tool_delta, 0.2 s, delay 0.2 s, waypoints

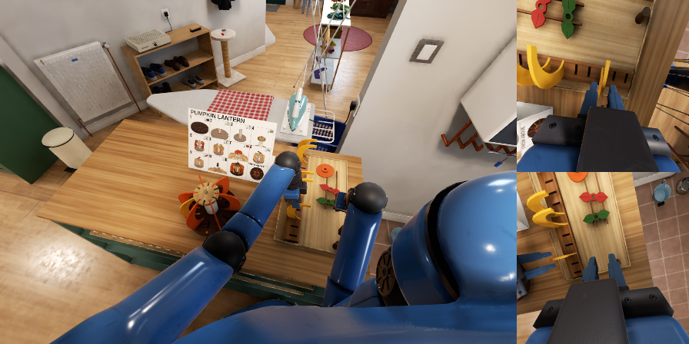R 287 652 338, 11 93 35, 95 0 -31, 22. L 146 723 403, 25 97 -6, -23 0 -97, 22. Base. Camera 1740, 0 80 60, 100 0 0

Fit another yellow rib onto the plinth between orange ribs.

R500500500500500500500 L487500545 B500500500
